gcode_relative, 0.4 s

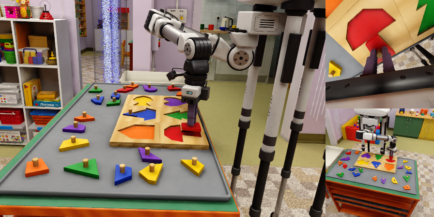R 458 335 67, 0 0 -100, -37 -93 0, 13. Base. Camera 566 1123 388, -2 -94 -34, -100 0 4

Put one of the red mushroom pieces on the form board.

G91 G1 X-1.4 Y1.3 Z-3.9 A0.0 B0.0 C0.0 S0.0
